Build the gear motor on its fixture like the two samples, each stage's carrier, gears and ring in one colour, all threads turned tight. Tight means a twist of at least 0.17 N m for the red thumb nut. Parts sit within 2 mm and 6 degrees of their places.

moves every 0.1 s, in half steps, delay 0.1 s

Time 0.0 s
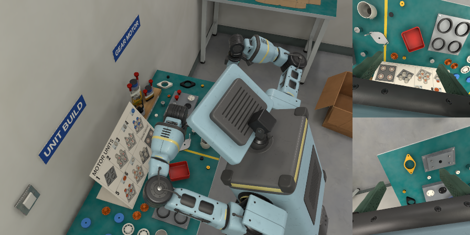C553 R565793537500600499460500408110e637764527 L492787431501600500459500409110e473743357

hold
L494506494500510500500
L487514484500526500492
L476526472500546500500
L465538459500566500495
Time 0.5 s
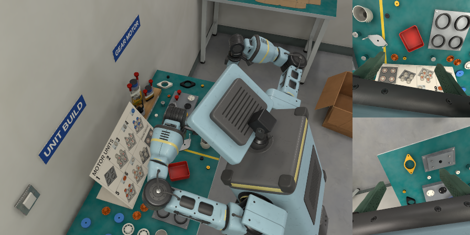C553 R565793537500600499460500408110e637764527 L489790427501600500442500418102e471747354

L459546450500578500500
L456550447500584500494e485538439
L455550445499588502500e490534440
L455550448499588502495e493534442
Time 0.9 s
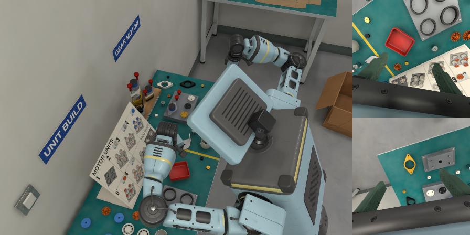C553 R565793537500600499460500408110e637764527 L480801416500600500405500468091e468756341

L455550448500588500500e496534442
L455550445500588500494e499534444
L455550445500588500500e502530439
L455552448499588502495
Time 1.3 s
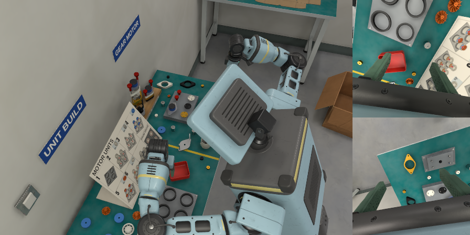C553 R565793537500600499460500408110e637764527 L470812404501600500406501533080e468763328

L457554449499586502500
L459554453500578500500
L468552462500562500500
L481542478499538502500
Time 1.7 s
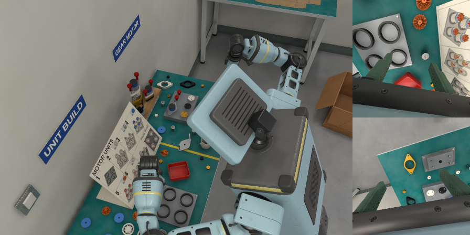C553 R565793537500600499460500408110e637764527 L462824394501600500439500579075e469769318

L491528489499520502500
hold
hold
hold
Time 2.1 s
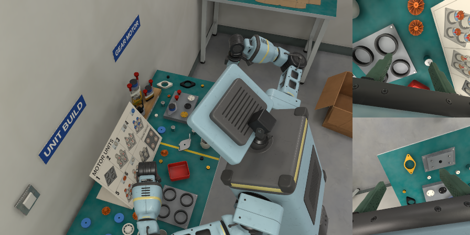C553 R565793537500600499460500408110e637764527 L461828393500600500446500584075e470771316

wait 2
B500498501
B500496501
B500493502
B500490503
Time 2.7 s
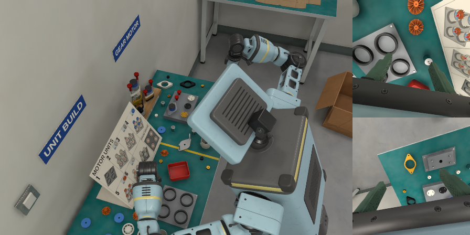C553 R565793539500600500461500408110e637764528 L461828394500600500446500584075e471771318

B500487504
B499484505
B499481506
B499479507
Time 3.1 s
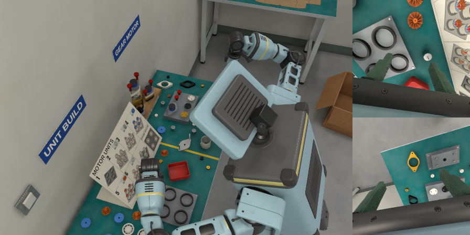C553 R565793544500600500462500408110e638764535 L464828398500600500445500583075e475771322

B500477508
B500475508
B500472509
B499470510
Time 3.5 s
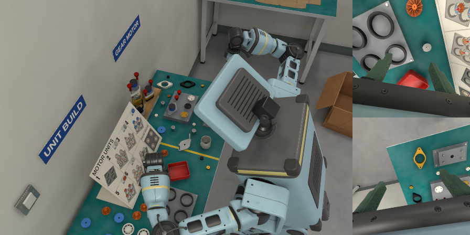C553 R566793554500600500464500407110e638764546 L468828405500600500443500582075e481771329

B499469510
B499467510
B500465511
B500464512
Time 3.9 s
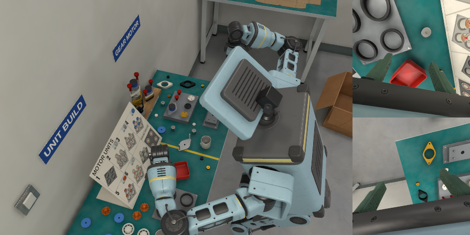C553 R567793566500600500467500406110e639764561 L474828414500600500440500580075e489771339

B499463512
B499462512
B499462512
B499461513
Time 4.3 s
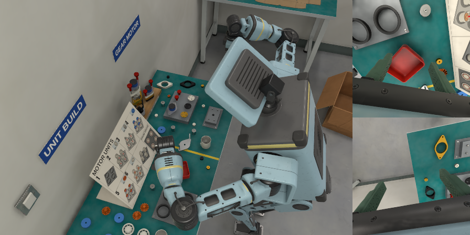C553 R567793580500600500471500404110e640764578 L480828425500600500437500578075e498771350

B500462513
B500461513
B499461512
B499461512
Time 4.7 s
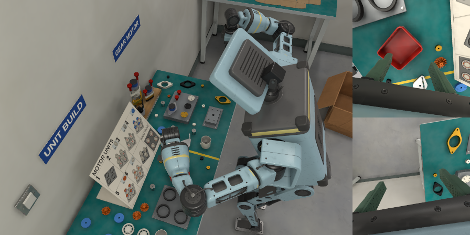C553 R566793595500600500475500403110e639764596 L486828436500600500434500575075e506771362

B499462512
B500464512
L498502499 B500464512
B499465512
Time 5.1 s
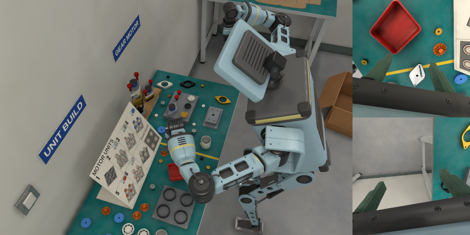C553 R565793609500600500478500402110e638764612 L491828447500600500431500573075e514771374

B499467511
B499468510
B500470509
B500472509
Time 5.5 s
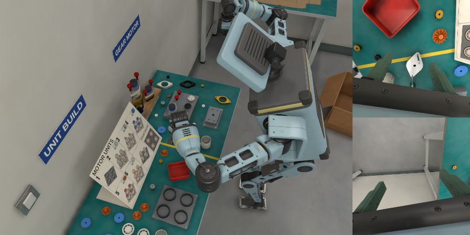C553 R564793621500600500481500402110e637764627 L495828457500600500429500570075e520771385

B500475508
B499477508
B499479507
B499482506
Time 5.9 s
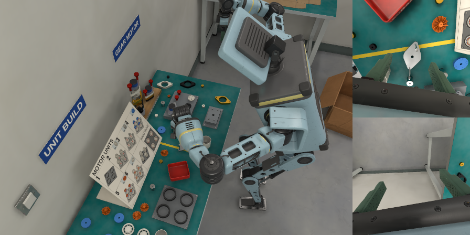C553 R563793630500600500484500401110e635764637 L498828464500600500427500569075e525771393

B500484505
B500487504
B500489503
B500492502
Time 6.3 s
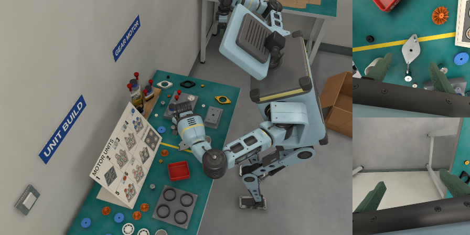C553 R562793635500600499485500401110e635764643 L499828469500600500426500568075e527771397

B500495502
hold
hold
hold
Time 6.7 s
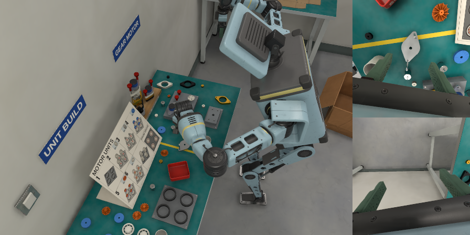C553 R562793636500600500485500401110e634764645 L499828469500600500426500567075e528771398

hold
hold
L500518500
L501540498
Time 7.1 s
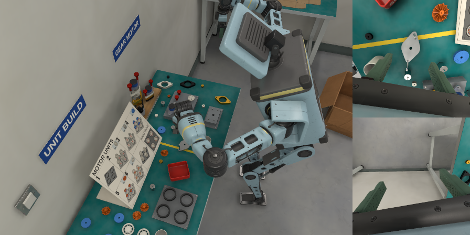C553 R562793636500600500485500401110e634764645 L499829469500600500426500567075e528772398

L503562499
L500572500
L500568500500502500500
L500558500
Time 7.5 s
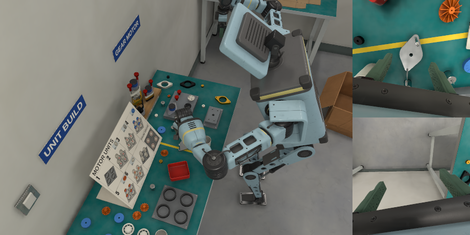C553 R562793636500600500485500401110e634764645 L499843469500600500427500568075e528779399

L500544500
L500530500
L500514500
L500504500
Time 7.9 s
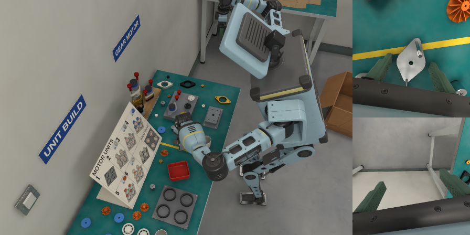C553 R562793636500600500485500401110e634764645 L500851469500600500427500568075e529782400

hold
hold
L500500500500500500476
hold
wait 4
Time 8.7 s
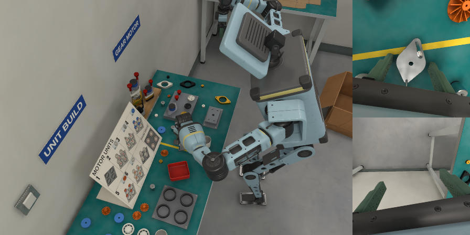C553 R562793636500600500485500401110e634764645 L500851469500600500427500568058e529782400

hold
hold
L500488500
L500466500e498478496
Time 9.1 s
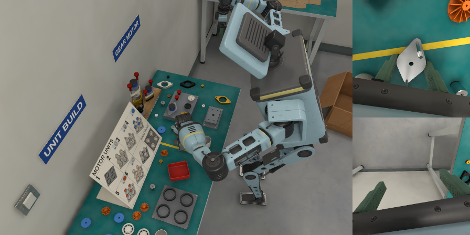C553 R562793636500600500485500401110e634764645 L500850469500600500427500568056e529782400

L500440500e496466495
L501414498e496460495
L516410516500496500500e492462504
L540422541500490500500e486466517
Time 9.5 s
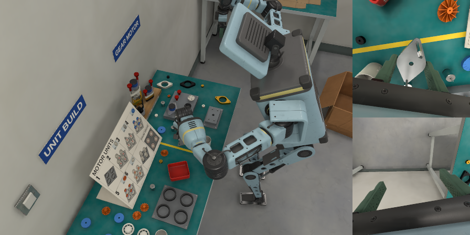C553 R562793636500600500485500401110e634764645 L501833471500600500426500567056e528774399

L559448563498484499500
L570470576498482499500
L575486582501480498500
L578494584503478499500
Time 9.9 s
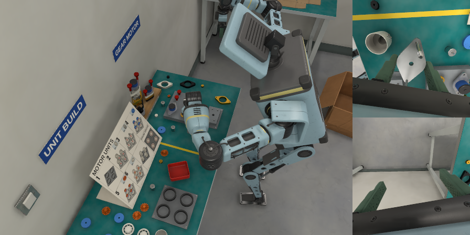C553 R562793636500600500485500401110e634765645 L515825486500600500417500556056e523771410

L578498584500480500500e477502581
L576498580500480500500e481500586
L573502578500480500500e485504586
L571510574501482498500e492512584
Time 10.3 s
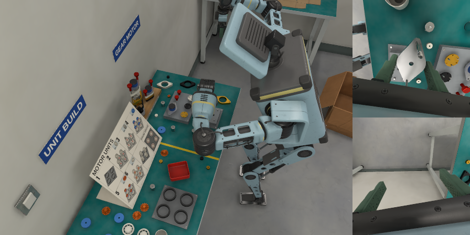C553 R562793636501600500485500401110e634765645 L532825504500600499410500543056e518772429

L557524562503484499500e498518571
L537546542502490501500
L520556521500494500500
L507548507
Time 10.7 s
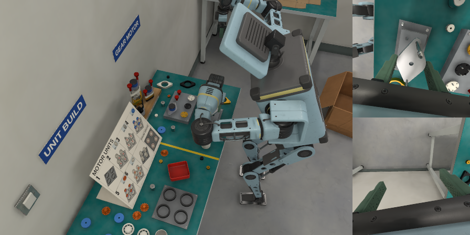C553 R562793636500600500485500401110e634764645 L541834514500600500406500535056e519778441

L502534501
hold
hold
hold
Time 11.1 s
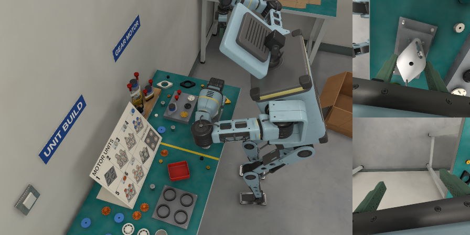C553 R562793636500600500485500401110e634764645 L542838514500600500406500535056e519780441

hold
L500514500501502498500
L502528501
L502528501
L500520500
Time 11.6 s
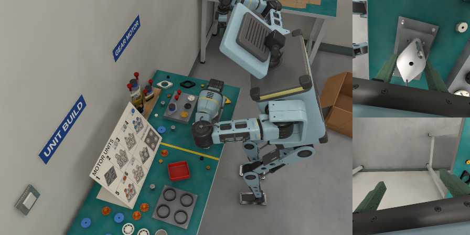C553 R562793636500600500485500401110e634764645 L542842514501600500407501536056e520783440

L500510500
hold
L500500500
hold
L500500500500500500510
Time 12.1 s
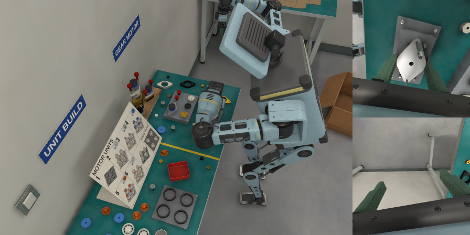C553 R562793636500600500485500401110e634764645 L542844514501600500407501536056e520784440

hold
hold
hold
L500496500
L500480500
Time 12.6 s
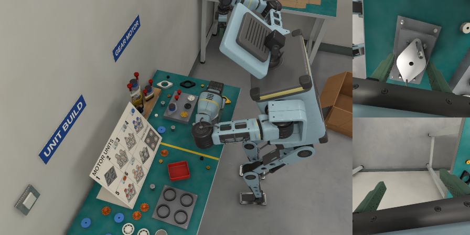C553 R562793636500600500485500401110e634764645 L542844514501600500407501536066e520784440

L500456500
L500428500
L499412494500500500496e492446497
L493418471500506500500
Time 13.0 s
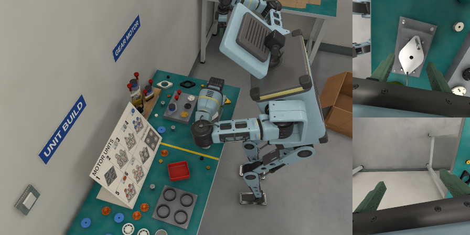C553 R562793636500600500485500401110e634764645 L542832514501600501407500536065e518776440

L483436443500514500494
L473466414498520499500
L467492398498522499495
L468510394500524500500
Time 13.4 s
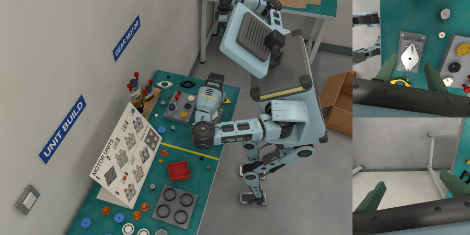C553 R562793636500600499485500401110e634764645 L537820500501600500411500546050e519771422

L466516393500524500494
L466516393498524499500e544498385
L467516396498524499495
L467518396499524502500
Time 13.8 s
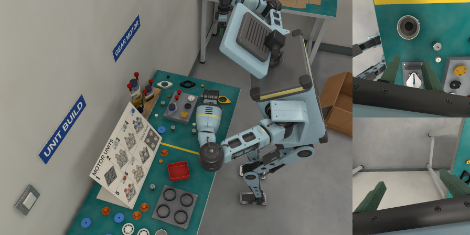C553 R562793636500600499485500401110e634764645 L530824476501600501421501562039e529771396

L468520397499522502495
L469524402500522500500
L472528413500520500500
L481528439498514499500
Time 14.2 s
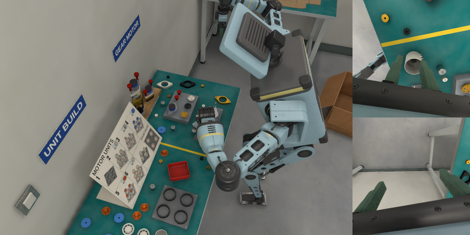C553 R562793636500600499485500401110e634764645 L523828454501600501433500574034e544772378

L489526466497508501500
L495516487
L498504496
hold
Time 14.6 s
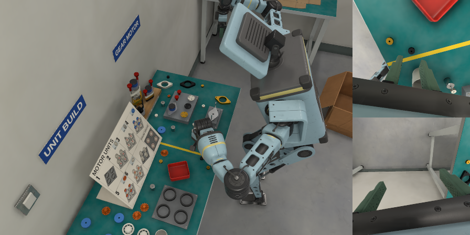C553 R562793636500600500485500401110e634764645 L521833447501600500437501577034e546773375

L500500500
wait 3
R502502501
hold
R503504499
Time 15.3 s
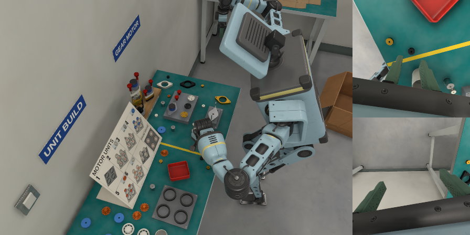C553 R562794636500600500485500401110e635764645 L521833447501600500437501577034e546773375

R503504499
R504504501497500501500
R504506501e503510499
R504508501497502501500e500514500 Le500496500
